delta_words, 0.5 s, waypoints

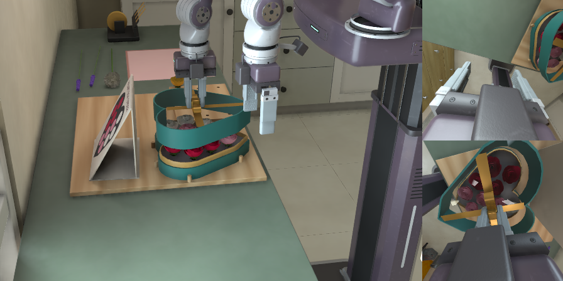R -34 608 1298, 0 100 1, -99 1 -15, 21. L 99 528 1060, 1 100 0, -26 0 97, 94. Base. Camera 769, 0 48 88, 100 -1 0

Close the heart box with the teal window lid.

R left 1 down 2 near 4 tipaway 0 close 7 L away 1 B500500500
